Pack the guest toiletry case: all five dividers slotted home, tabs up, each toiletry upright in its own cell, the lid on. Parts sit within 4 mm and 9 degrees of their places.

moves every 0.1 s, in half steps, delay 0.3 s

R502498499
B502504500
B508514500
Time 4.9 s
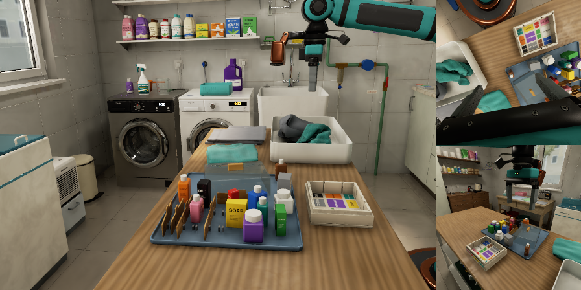C517 R577537514500600500471500404110

B514523500
B514525500
B509515500
hold
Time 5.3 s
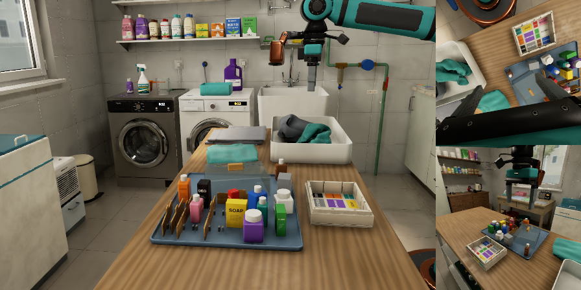C517 R574537512500600500471500404110

hold
hold
hold
hold
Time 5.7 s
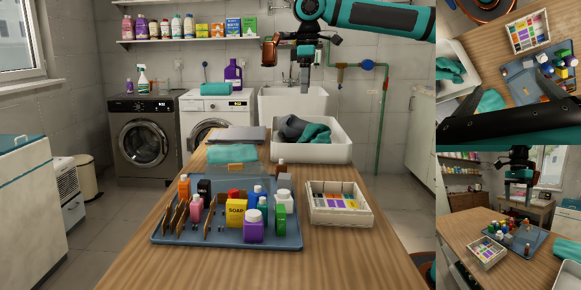C517 R569537507500600500471500404110

hold
R494486496
R482474485500502500500
R450464464500508500500
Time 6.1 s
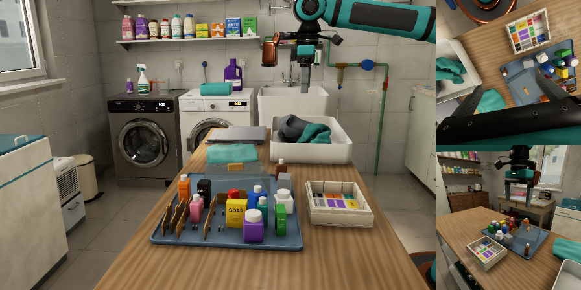C517 R569537508500600500471500404110

R417464444500518500472
R385470423500534500500
R363482409500546500460
R351490398500556500470
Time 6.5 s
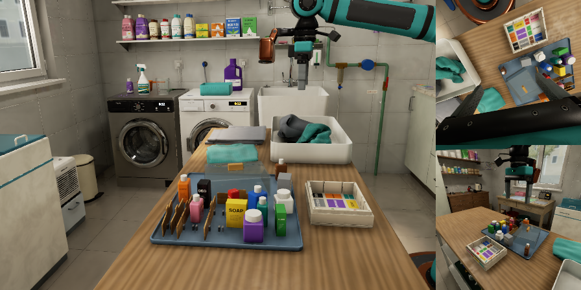C517 R566534505500600500469500405110

R348494395498562501460
R346496394498566501500
R346500394499566503480
R346506394501566502500
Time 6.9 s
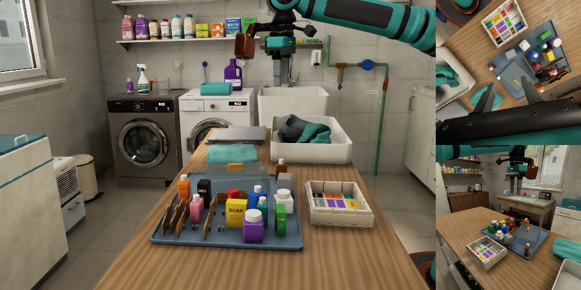C517 R545531492501600500448501414043

R349520397500566500500
R362552405498566501500
R377588417498566501500
R401624432498566501500
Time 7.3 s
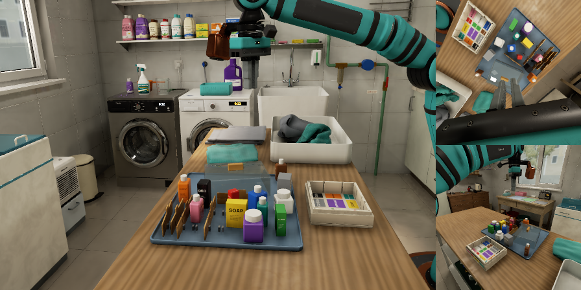C517 R522531476500600500423500437012

R423648448499566503500
R445666462500566500500
R461674473501566502500
R475676483501560502500
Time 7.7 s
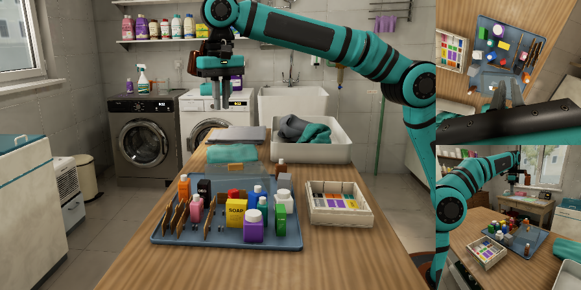C517 R504544463500600500406500466012

R483672489501554502500
R492652494498538501500
R497624497498526501500
R500586500
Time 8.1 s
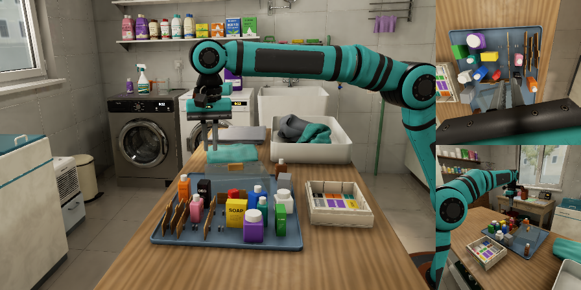C517 R497571459500600500400500499012

R503552501
R503526501
hold
hold
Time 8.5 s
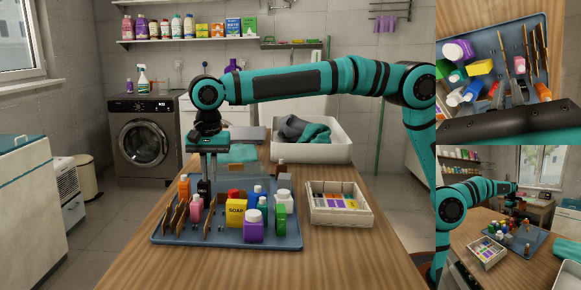C517 R496590458500600500401500514012

hold
hold
hold
hold
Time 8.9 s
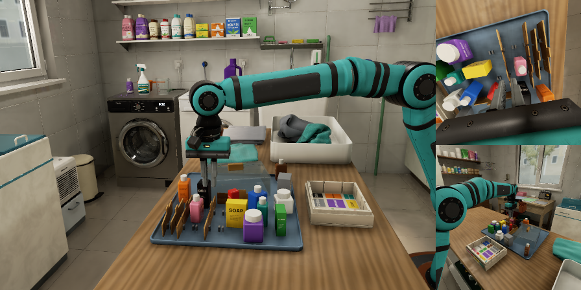C517 R496592458500600500401500514012

R504496501
R505494502
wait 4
R504508499
R504520499
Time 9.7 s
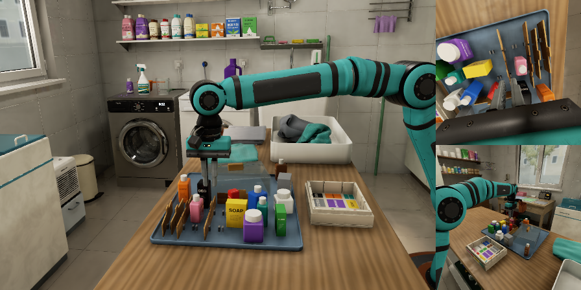C517 R496592458500600500401500514012

R503542497
R503560497
R504572499
R504576499
R503564501
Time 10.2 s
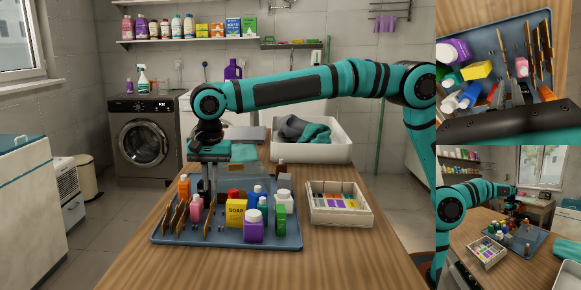C517 R496596458500600500401500514012

R503550501
R503530501
hold
hold
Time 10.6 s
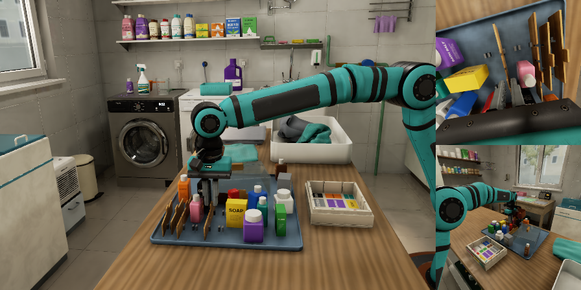C517 R496607458500600500401500514012

R503498501502500499488
hold
hold
hold
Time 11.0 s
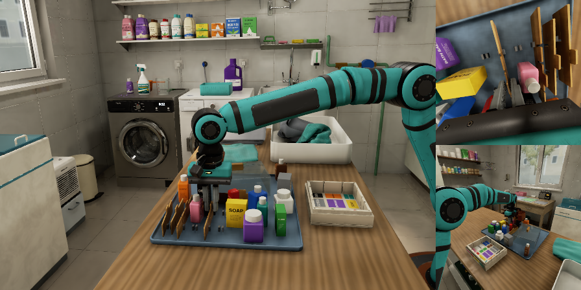C517 R496610458500600500401500514012

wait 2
R503482501
R503464501
R503430501
R504400501
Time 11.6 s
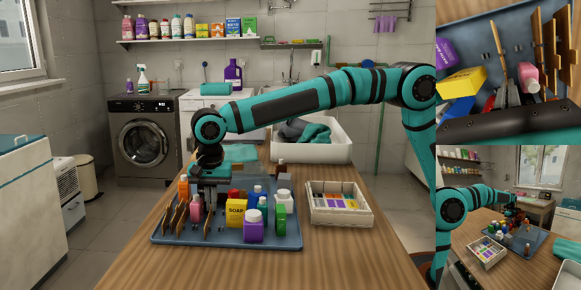C517 R496610458500600500401500514002

R518372502
R535360505
R580380513
R625414519498502501500
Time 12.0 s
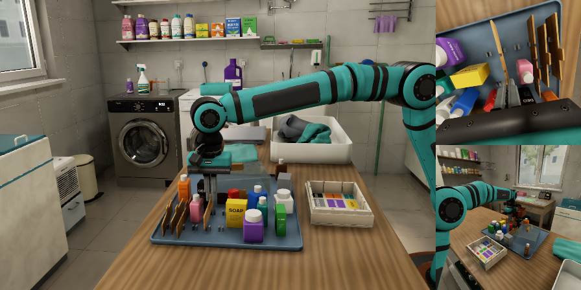C517 R496600458500600501401500514002

R660450524
R678474526496502501500
R684488526
R686496525
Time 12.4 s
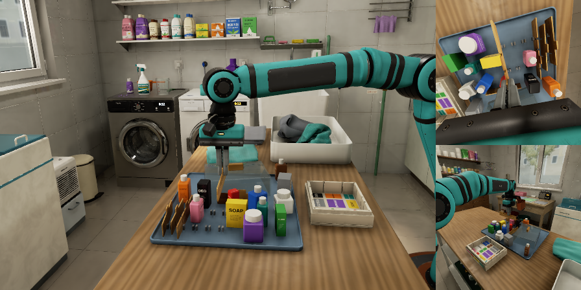C517 R508583459500600500401500514002

R686498525497502499500
R687498527497502499500
R687498527
R687498527497502499500
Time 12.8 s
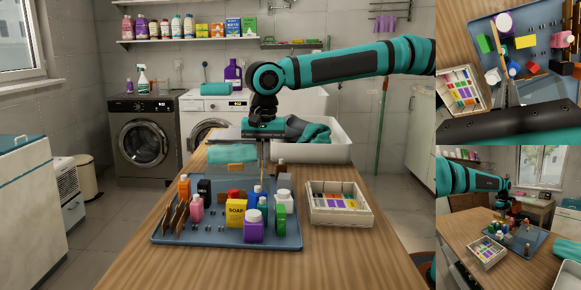C517 R535582463499600499401499515002

R687502527
R684508526496502501500
R675526525
R658546522
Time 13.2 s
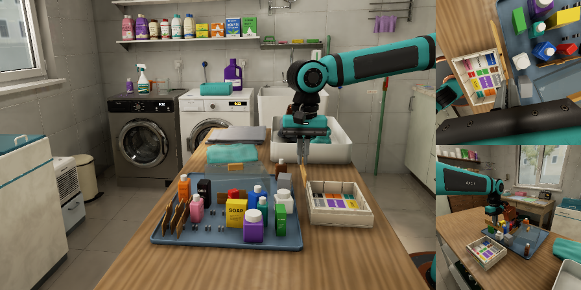C517 R563582467499600497401500516002

R611566517
R565576510
R529566505
R511548501
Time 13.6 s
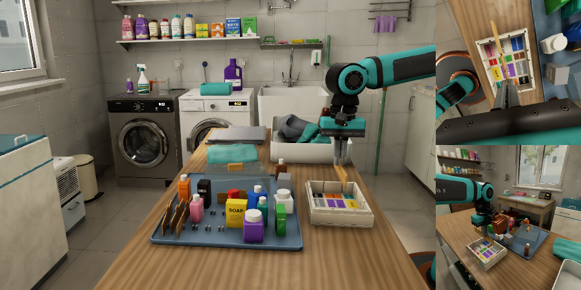C517 R588586471498600496401499517002

hold
R502510499500500500500
hold
hold
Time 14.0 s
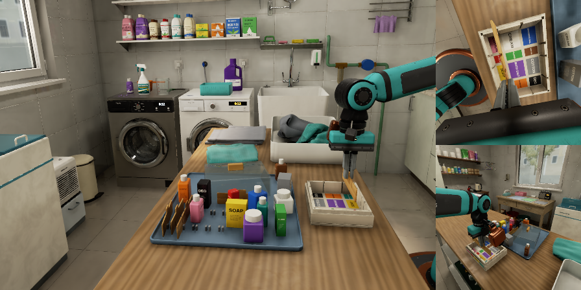C517 R593596472499600496401500517002

hold
hold
hold
hold
hold
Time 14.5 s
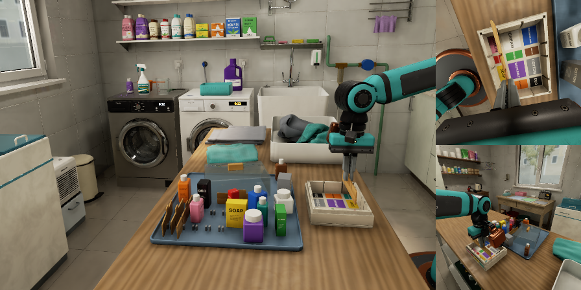C517 R593597472499600496401500517002

R502498499
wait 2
R502500499
R502502499
R502506499
R503508501
R503510501
R503512501
R503510501
R503508501502500499500
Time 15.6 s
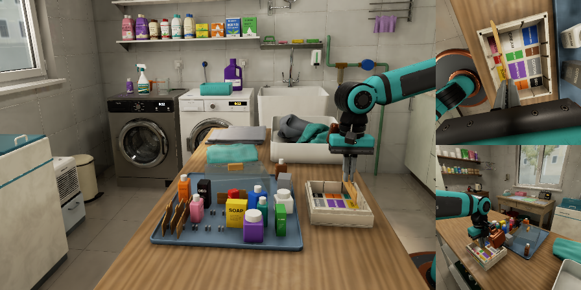C517 R593598472499600496401500517002

R503506501504500499500
R502506499506500500500
R502506499506500500500
R502506499506500500500
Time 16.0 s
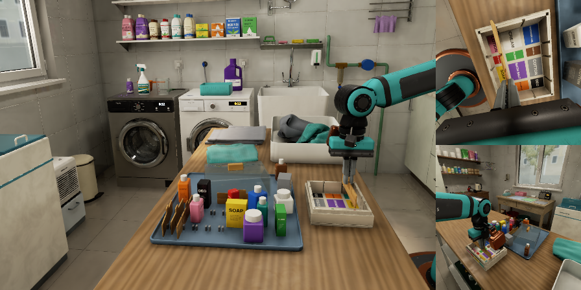C517 R594600472499600496401500517002

R502508499
R502510499504500499500
R502514499
R502514499
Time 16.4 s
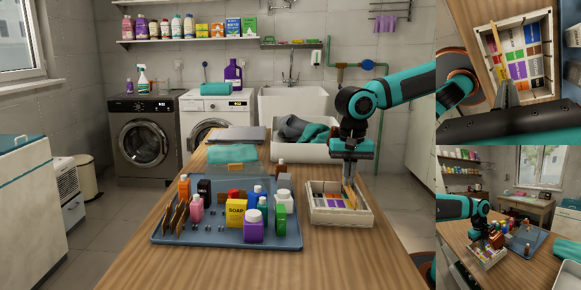C517 R594601472499600499401500517002

R502514499
R502514499
R502514499
R502514499
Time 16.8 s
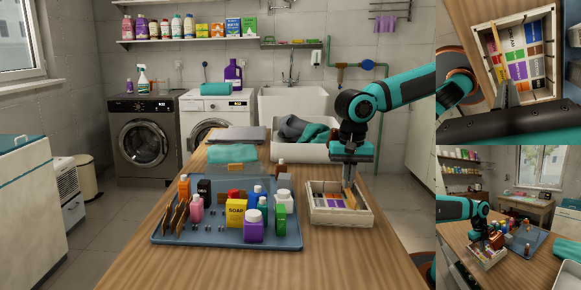C517 R594603472500600501401500517002

R502514499
R502514499
R502514499
R503514501
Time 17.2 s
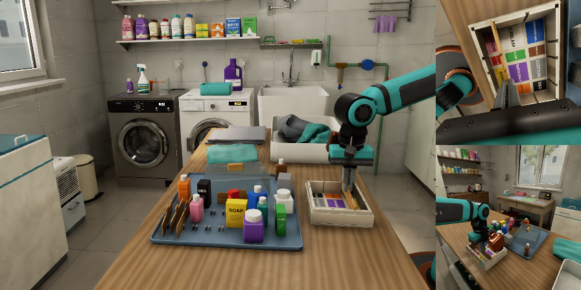C517 R594605472500600501401500517002

R503514501
R503512501
R500510500
hold
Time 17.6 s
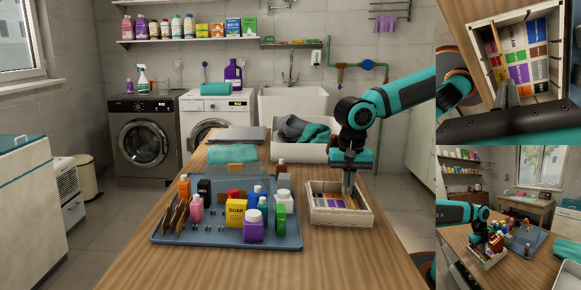C517 R594608472500600501401500517002

hold
hold
R502498499500500500500
hold
hold
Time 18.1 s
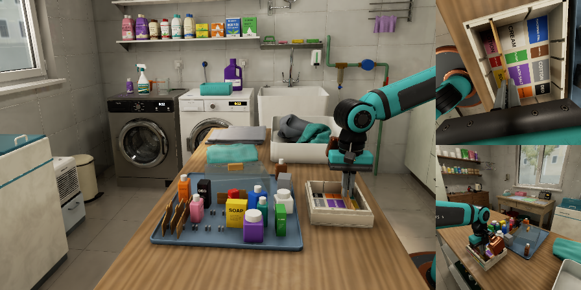C517 R594609472500600500401500517002

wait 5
R502498499500500500510
hold
hold
hold
R503494501
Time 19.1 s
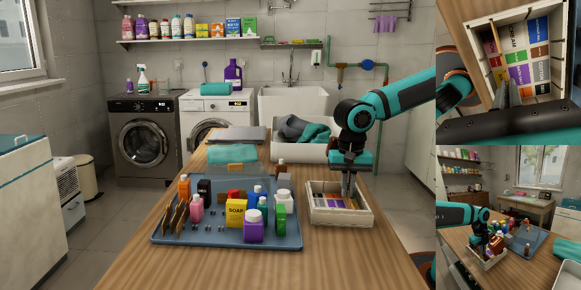C517 R594609472500600500401500517012

R503482501
R503464501
R500432500
R491404499501498502500
R456388496501488502500
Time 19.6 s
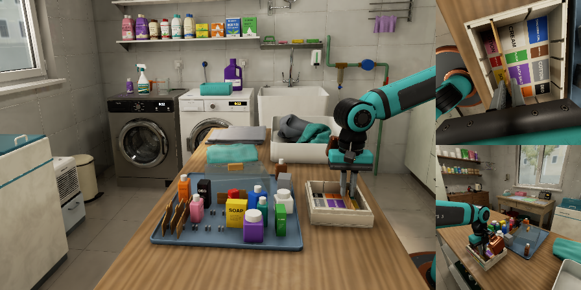C517 R594608472500600500401500517012

R415392491500474500507
R371418487500454500500
R341446485499438498508
R325472483500426500500
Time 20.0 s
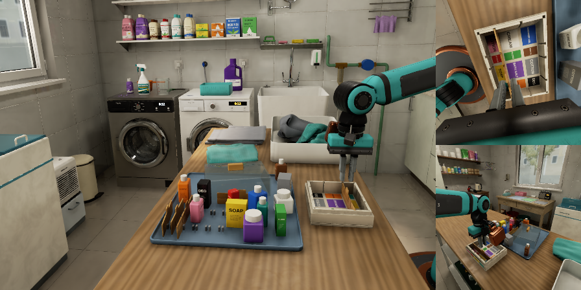C517 R591595472499600500401499514012

R319486483500420500506
R315494483500418500500
R315498483501416502500
R313500483501416502500
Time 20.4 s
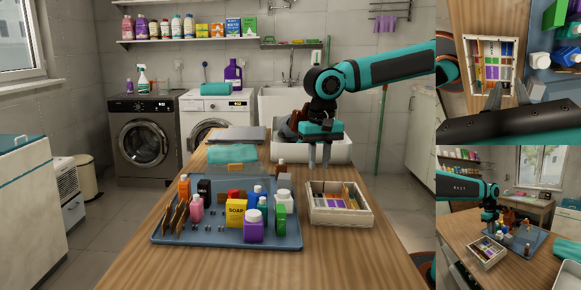C517 R568586469500600500401500483033

R315500483501416502500
R315500483498416501500
R315500483498416501500
R313500483498416501500
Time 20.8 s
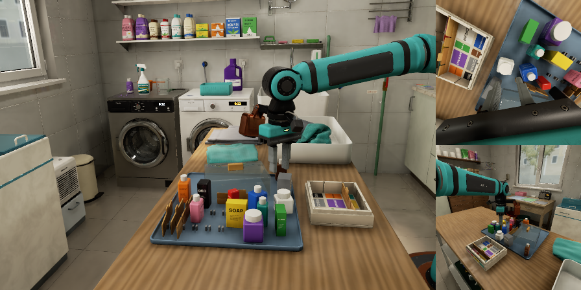C517 R540586466500600501417501444033

R315502485501418502500
R317508484501424502500
R326514485501432502500
R352524487499448503500
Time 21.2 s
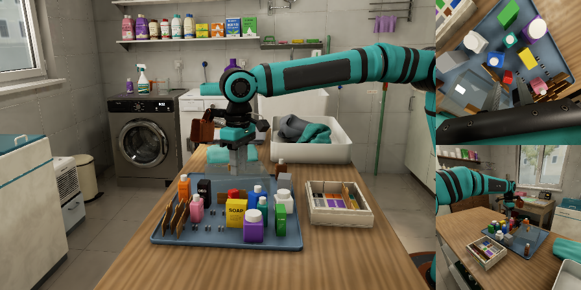C517 R512585463501600500449500414033

R385532491498466501500
R428530495
R461524498
R483514499
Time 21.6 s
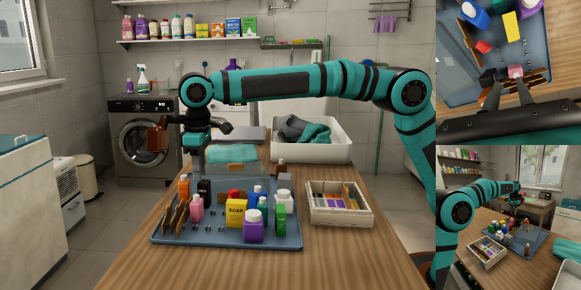C517 R487588461500600500481500402033

hold
hold
hold
hold
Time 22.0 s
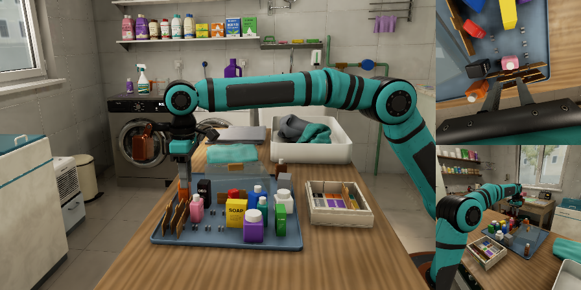C517 R480592460500600500486500401033

hold
hold
R503496503
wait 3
R503498501
R504510501
